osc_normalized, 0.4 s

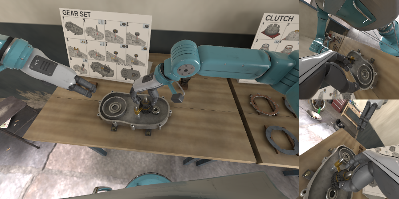R 423 -20 91, -1 0 -100, 34 94 -1, 42, tips 15 17 125, 24 74 126, 6 74 125. L 422 178 185, 31 -6 -95, 34 94 5, 47, tips 15 -16 125, 24 -78 126, 6 -78 126. Base. Head -6 55. Camera 161 -8 478, 57 -6 -82, -11 -99 0

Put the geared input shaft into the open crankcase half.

[0.003, -0.012, 0.097, 0.005, -0.015, 0.007, 0.15, -0.001, 0.008, -0.003, 0.000, 0.000, 0.000, 0.000, 0.000, 0.000, 0.000, 0.000, 0.000, 0.000, 0.000, 0.000, 0.01, 0.000, 0.000, 0.000, 0.000, 0.000, 0.000, 0.000, 0.000, 0.000, 0.000, 0.000, 0.000, 0.000, 0.000]
